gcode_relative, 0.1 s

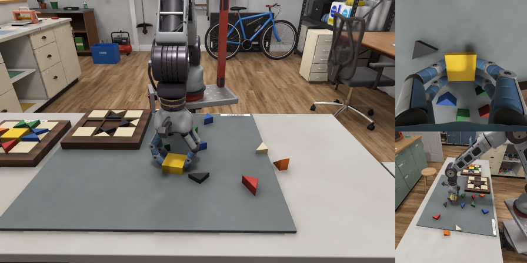R 847 -153 36, 0 0 -100, -45 -89 0, 51, tips 18 -34 147, 18 34 147, -18 34 146, -18 -34 147. Camera 1404 -242 443, -83 22 -50, 26 97 0

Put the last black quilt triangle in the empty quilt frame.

G91 G1 X0.0 Y0.0 Z0.0 A0.0 B0.0 C0.0 S46.6
M100 (thumb) 0.0 -4.0 1.0
M100 (index) 0.0 5.5 1.0
M100 (middle) 0.0 5.0 1.0
M100 (ring) 0.0 -5.5 1.0
